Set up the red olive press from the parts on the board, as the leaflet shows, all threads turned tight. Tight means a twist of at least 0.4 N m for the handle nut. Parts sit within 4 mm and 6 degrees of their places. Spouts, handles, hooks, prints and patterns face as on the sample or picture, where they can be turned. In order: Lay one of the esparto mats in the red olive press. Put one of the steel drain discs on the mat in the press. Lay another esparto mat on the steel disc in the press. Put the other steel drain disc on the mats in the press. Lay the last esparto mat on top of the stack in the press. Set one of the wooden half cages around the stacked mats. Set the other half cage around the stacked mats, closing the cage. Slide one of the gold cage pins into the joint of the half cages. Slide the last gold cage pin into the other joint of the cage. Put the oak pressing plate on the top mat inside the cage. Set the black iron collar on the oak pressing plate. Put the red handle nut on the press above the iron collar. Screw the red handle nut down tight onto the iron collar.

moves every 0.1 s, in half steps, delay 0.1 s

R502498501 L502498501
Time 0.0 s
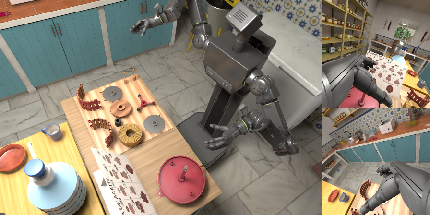C555 R483681486440547436441527576081t513490603i518589604m503590605r489590602l476588586e553655564 L564705356417549527538512592080t513510603i518411604m503411605r489410602l476412586e666738362

R502494501 L502494501
R501482503e500484500 L502482501e500484500
R501466503e500466500 L501466503e500466500
R503448504e500450500 L501448503e498450499
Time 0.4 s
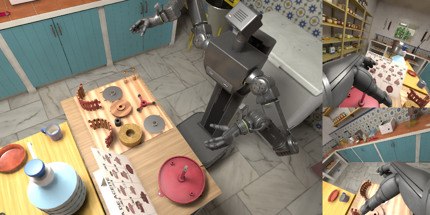C555 R483679486440548436441527576081t513490603i518589604m503590605r489590602l476588586e554655564 L564704356417549527538512592080t513510603i518411604m503411605r489410602l476412586e665738362

R504434502e501442498 L503432504e497438496
R504432502e501440498 L504430502e497436496
R502436501e501440498 L502436501e499438497
R502440501e500442500 L502442501e500442500
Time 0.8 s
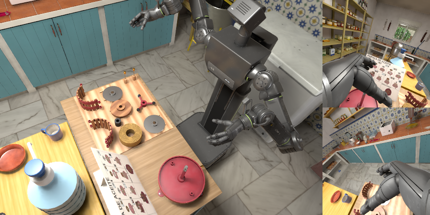C555 R483669486440548436441527576081t513490603i518589604m503590605r489590602l476588586e554646564 L564694356417549527537512592080t513510603i518411604m503411605r489410602l476412586e665729361

R502442501e500442500 L501442503e500442500
R501442503e500442500 L501442503e500442500
R501446503e498444499 L501444503e501446503
R501456503e497446501 L502456501e504454506
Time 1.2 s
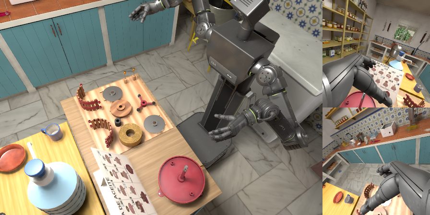C555 R483660486440548436441527576081t513490603i518589604m503590605r489590602l476588586e554637564 L564685356417549527537512592080t513510603i518411604m503411605r489410602l476412586e665719361

Re496464500
hold
hold
hold
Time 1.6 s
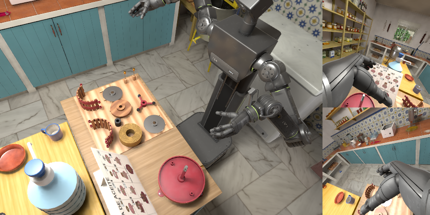C555 R483656486440548436441527576081t513490603i518589604m503590605r489590602l476588586e553630564 L564681356417549527538512592080t513510603i518411604m503411605r489410602l476412586e666714362

hold
L503496504
hold
B501501500
B506507504
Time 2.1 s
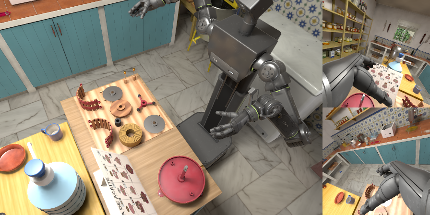C555 R483656486440548436441527576081t513490603i518589604m503590605r489590602l476588586e553630564 L564680356417549527538512592080t513510603i518411604m503411605r489410602l476412586e666713362

B515519510
L502502492 B524531516
B530539519
B531540520
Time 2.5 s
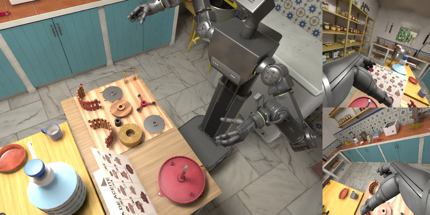C555 R482656471442547434438527574081t513490603i518589604m503590605r489590602l476588586e551630552 L568679344416549524534513593080t513510603i518411604m503411605r489410602l476412586e669714354

B528535517
R500498512 B520525512
B510512506
hold
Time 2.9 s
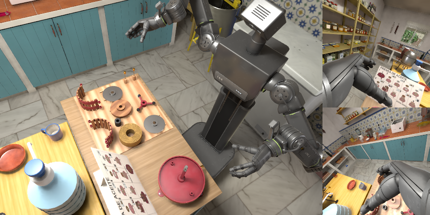C555 R483656443445548432435526571081t513490603i518589604m503590605r489590602l476588586e548631530 L575681320415548521530512595080t513510603i518411604m503411605r489410602l476412586e675713337

hold
hold
hold
hold
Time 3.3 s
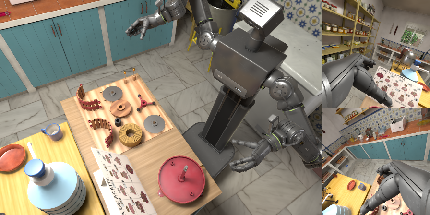C555 R483656447445547431435527571081t513490603i518589604m503590605r489590602l476588586e548631529 L575680324415549520530513595080t513510603i518411604m503411605r489410602l476412586e675713337

hold
hold
hold
hold
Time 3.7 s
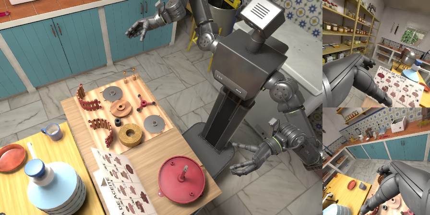C555 R483656445445548431435527571081t513490603i518589604m503590605r489590602l476588586e548630529 L575680322415549521530512595080t513510603i518411604m503411605r489410602l476412586e675713337

hold
hold
hold
hold
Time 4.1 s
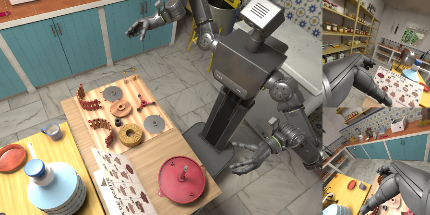C555 R483656445445548431435527571081t513490603i518589604m503590605r489590602l476588586e548630529 L575680323415549521530512595080t513510603i518411604m503411605r489410602l476412586e675713337

E496503
E482513
E468523
E464525
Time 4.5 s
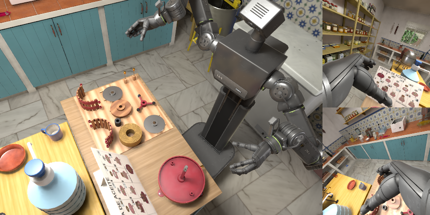C555 R483656446445547431435527571081t513490603i518589604m503590605r489590602l476588586e548630529 L575680323415549521530512595080t513510603i518411604m503411605r489410602l476412586e675713337

hold
hold
hold
hold
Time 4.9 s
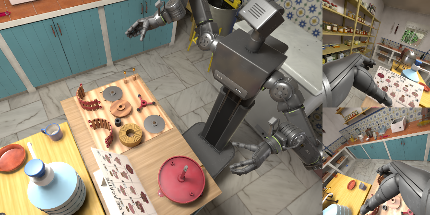C555 R483656445445548431435527571081t513490603i518589604m503590605r489590602l476588586e548630529 L575680323415549521530512595080t513510603i518411604m503411605r489410602l476412586e675713337

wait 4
Ri499500500m500489500r500496501
Ri497500500m500467492r500476499l501487505
Ri496500500m501452473r501449481l504461502
Ri496500500m502460461r502450459l506447481
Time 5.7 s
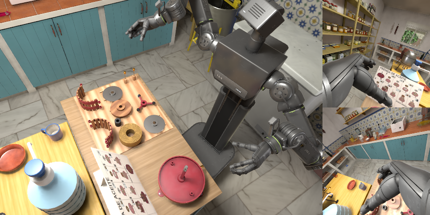C555 R483656445445548431435527571076t513490603i516589604m503567602r489574603l477580589e548630529 L575680323415549521530512595080t513510603i518411604m503411605r489410602l476412586e675713337

Rm502480466r503471456l505460461
Rl503483465
hold
Rl500502495
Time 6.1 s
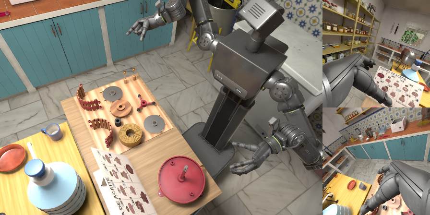C555 R483656445445548431435527571060t513490603i513588604m505537563r491534557l482532554e548630529 L575680323415549521530512595080t513510603i518411604m503411605r489410602l476412586e675713337

R502500501498500499500r500500499l500501497
R502506494492498494500
R506518481475496483500e485514505
R510532461452492465500e473526508
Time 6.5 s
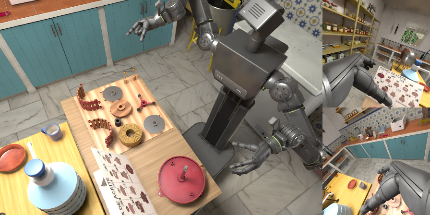C555 R483656445446547430435530570060t513489603i513588604m506537563r491534556l482533551e547631529 L575680323415549521530512595080t513510603i518411604m503411605r489410602l476412586e675713337

R517544440425492445500e460542513
R523546419400492423500e443562517
R530536402375496400500e431580519
R534514393353502374500e421600517
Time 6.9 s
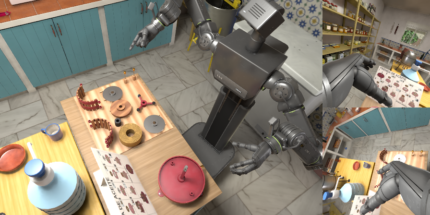C555 R486662434461528412449572546060t513489603i513588604m506537563r491534556l482533550e542636531 L575680323415549521530512595080t513510603i518411604m503411605r489410602l476412586e675713337

R529486395338510348500e417618513
R507460410327518322500e414636503
R472446432321524300500
R427452461322528278500
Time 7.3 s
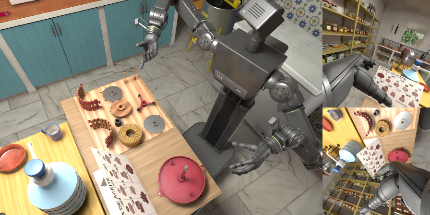C555 R490659417457478413526590465060t513489603i513588604m506537563r491534556l482533550e529652533 L575680323415549521530512595080t513510603i518411604m503411605r489410602l476412586e675713337

R384482488325530264500
R349534508331532256500
R337600516340536255500
R349668515353542261500e465668429
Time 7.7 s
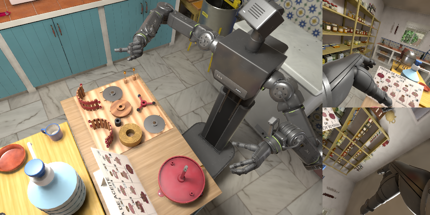C555 R470657416418495444553459426060t513489603i513588604m506537563r491534556l482533550e517678529 L575680323415549521530512595080t513510603i518411604m503411605r489410602l476412586e675713337

R380726506370548272500e480660424
R429762494390552287500e492646421
R482772482412556307500e502632418
R526758474433554329500e509614421
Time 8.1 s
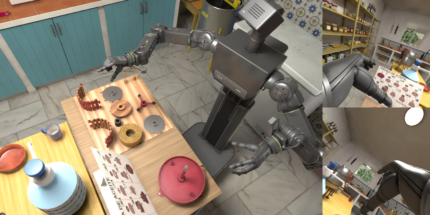C555 R452693416438555444447418480060t513489603i513588604m506537563r491534556l482533550e513703518 L575680323415549521530512595080t513510603i518411604m503411605r489410602l476412586e675713337

R558728470455550353500e512594429
R572684472471540382500e513574438
R568636477485530411500e512554451
R554588486492520442500e508534466
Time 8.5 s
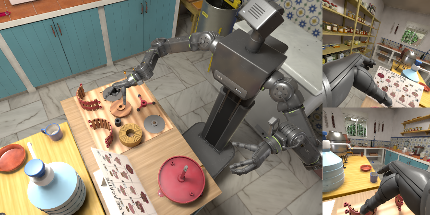C555 R460729412475574438403480515060t513489603i513588604m506537563r491534556l482533550e515719507 L575680323415549521530512595080t513510603i518411604m503411605r489410602l476412586e676713337

R531546493496512468500
R516520498
R506506500500502494500
hold
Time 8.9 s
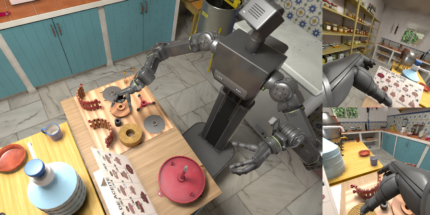C555 R466737410485576437402500522060t513489603i513588604m506537563r491534556l482533550e516723503 L575680323415549521530512595080t513510603i518411604m503411605r489410602l476412586e676713337

hold
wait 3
R501496503
R503496503
hold
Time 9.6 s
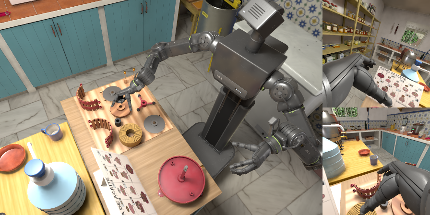C555 R466737410486577437402500522060t513489603i513588604m506537563r491534556l482533550e516723503 L575680323415549521530512595080t513510603i518411604m503411605r489410602l476412586e676713337

hold
hold
R498512495t500502501i500498501 L509504493
R497530486501498498500t500507501i500492501 L518512484
R494558478502498496500t500511501i500488501 L532522470
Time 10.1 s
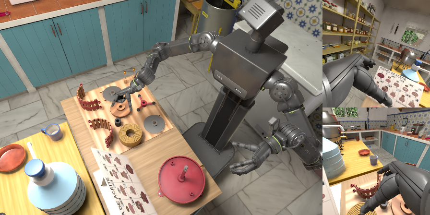C555 R466737410486577437402500522060t513490603i513587604m506537563r491534556l482533550e516723503 L575680322415549521530512595080t513510603i518411604m503411605r489410602l476412586e676714337

R494582474504498495500t500512501i500488500 L544530458
R495598476505498493500i500491500 L555538445
R497600481505498493500i500496500e514528476 L563542437
R498586488502498494500t500504498i500497500 L562542439
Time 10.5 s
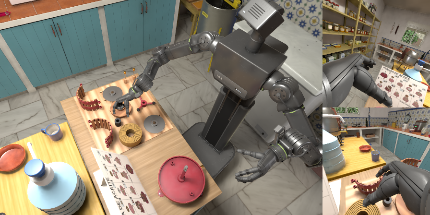C555 R465749406489578438402502521039t513503606i513573605m506537563r491534556l482533550e518728499 L581685316415549521530512595080t513510603i518411604m503411605r489410602l476412586e680718342

R500564494502498496500t500499500i500495500 L556538443
R501540498t500515499i501480497m500500498r500500498l501500498 L545530456
Rt500502500i500501500m500500499r500500499l501500500 L533522468
Rt500502499i500506500
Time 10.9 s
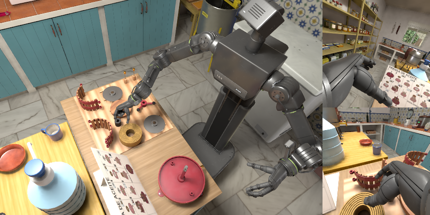C555 R465761404492579439402505520032t513507605i513564605m506537562r491534555l482533550e520731497 L590691307415548521530512595080t513510603i518411604m503411605r489410602l476412586e684723348

Rt500499500i500509501m500500501r500500501 L509506493
Rt500498500i500504500 L504502500
Rt500499500
hold
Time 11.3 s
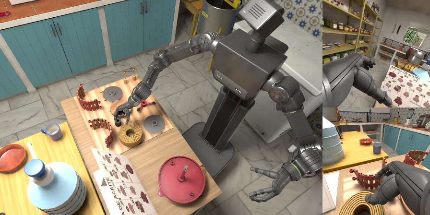C555 R465762404492579439402505520031t513509605i513569605m506537562r491534556l482533550e520731497 L592693304415549521530512595080t513510603i518411604m503411605r489410602l476412586e684724349

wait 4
L502496505
hold
hold
L501498503
hold
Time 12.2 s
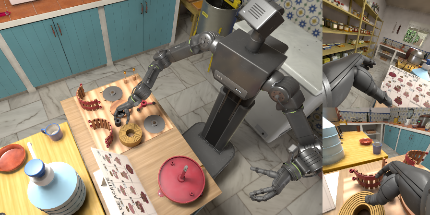C555 R465761404492579439402505520032t513509604i513570605m506537562r491534556l482533550e520731497 L592693305415549521530512595080t513510603i518411604m503411605r489410602l476412586e684724349

hold
R501512498501500498500
R502530494
R503552488
R504570484
R505578483
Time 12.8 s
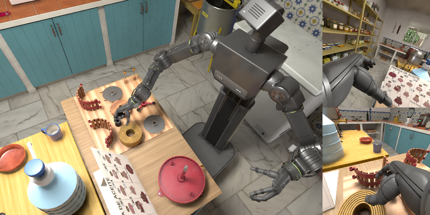C555 R465765403492579440402506520032t513509604i513570605m506537562r491534556l482533550e521733495 L592693305415549521530512595080t513510603i518411604m503411605r489410602l476412586e684724349

R504574486
R504562491
R504548495
R503532499
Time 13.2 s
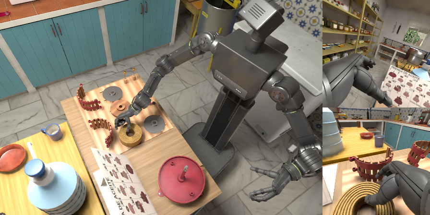C555 R465777400493579440402506520032t513509604i513570605m506537562r491534556l482533550e524737491 L592693305415549520530512595080t513510603i518411604m503411605r489410602l476412586e684724349

hold
hold
hold
hold
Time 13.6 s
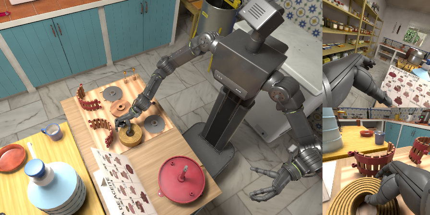C555 R465781400492580440402506520032t513509604i513570605m506537562r491534556l482533550e525739490 L592693305415549521530512595080t513510603i518411604m503411605r489410602l476412586e684724349

Rt500503500i500497500
Rt500505500i500495500
Rt500505500
Rt500505500i500495500
Rt500504500i500495500
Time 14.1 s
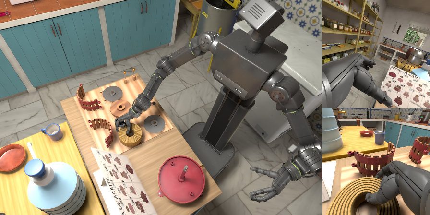C555 R465781400492580440402506520026t513513605i513566605m506537562r491534556l482533550e525739490 L592693305415549521530512595080t513510603i518411604m503411605r489410602l476412586e684724349

Rt500504500i500495500
Rt500501500i500499500
Rt500506499i500494499m500500499r500500499l500500499
Rt501512498i501488498m500500497r500500497l500500498
Rt501515497i502485497
R501496503m500500497l501500498
R501482503t501516497i502484497m500500497r500500498l501500498
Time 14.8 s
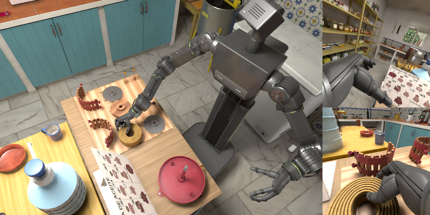C555 R465781400492580440402506520021t513516604i513562605m506537560r492534553l482533548e525739490 L592693305415549521530512595080t513510603i518411604m503411605r489410602l476412586e684724349

R503464499500498500500i501484496r500500498e487486505
R514444486500492500500m500500497r500500498l500500498e481482505
R530428469500486500500e478480500
R553422446500476500500m500500497r500500498l500500498e479484489
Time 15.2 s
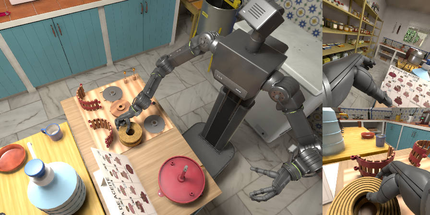C555 R466776399494580440402506518021t512515604i512562605m506537556r492533551l482533546e524737491 L592693305415549521530512595080t513510603i518411604m503411605r489410602l476412586e684724349

R569422429500468500500e480486476
R581426419500462500500e482488466
R586426414498460499500m500501498r500501498l500501498e481488457
R588426413498460499500e482488449
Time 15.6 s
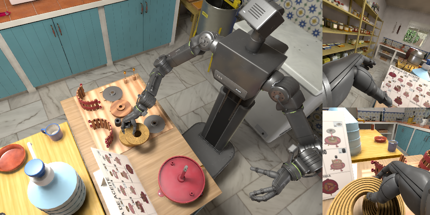C555 R477764388503580440400505501021t512515605i512561605m506537554r492533549l482533545e521735488 L592693305415549520530512595080t513510603i518411604m503411605r489410602l476412586e684724349

R589426412498460499500e483488441
R589428411500460500500e484486435
R587426411498460499500e484484428
R586428413498460499500r500501499l500501500
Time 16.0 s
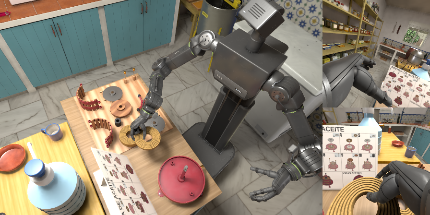C555 R491752373516580442402505480022t512515605i512561605m506538552r492534548l482534543e518733479 L592693305415549520530512595080t513510603i518411604m503411605r489410602l476412586e684724349

R586428413498460499500
R587428411500460500500
R589430411500460500500
R591438408500460500500
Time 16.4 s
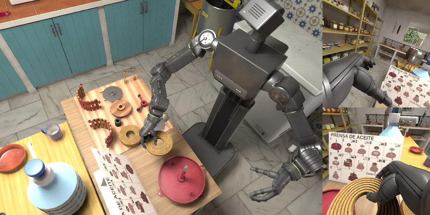C555 R506741359529580447409505459022t512515605i512561605m506538552r492535547l482535543e516730466 L592693305415549520530512595080t513510603i518411604m503411605r489410602l476412586e684724349

R593448407498464499500e508470404
R597464404498468499500
R599478403498472499500
R594492409498476499500e525468413
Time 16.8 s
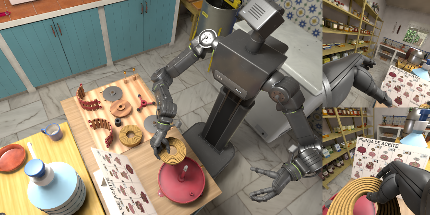C555 R521734343539579453419506442022t512515605i512561605m506538552r492535547l482535543e518726451 L592693304415549520530512595080t513510603i518411604m503411605r489410602l476412586e684724349

R584500418498480499500e523466423
R566504436500486500500e520472441
R546504457e520484456
R525502476500496500500
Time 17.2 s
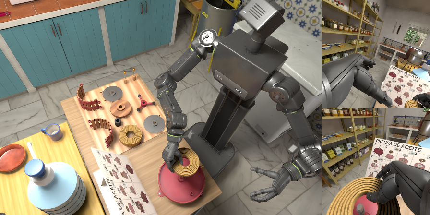C555 R534734330544579458426506434022t512515605i512561605m506538552r492535547l482535543e522721438 L592693304415549520530512595080t513510603i518411604m503411605r489410602l476412586e684724349

R513500490
hold
hold
R501500503498500499500
hold
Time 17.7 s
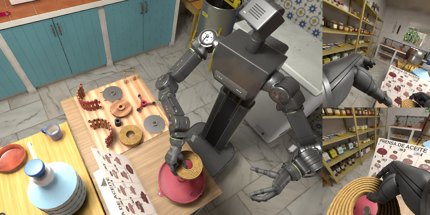C555 R536734328544579458426506433022t512515605i512561605m506538552r492535547l482535543e523720435 L592693304415549521530512595080t513510603i518411604m503411605r489410602l476412586e684724349

hold
R497512503
R495530502498500499500
R495560502
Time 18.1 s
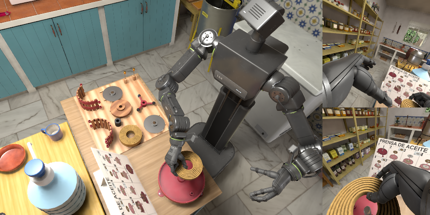C555 R536735328544579458426505433022t512515605i512561605m506538552r492535547l482535543e523721435 L592693304415549521530512595080t513510603i518411604m503411605r489410602l476412586e684724349

R497586501
R499610502
R501626503
R500630504e530538510
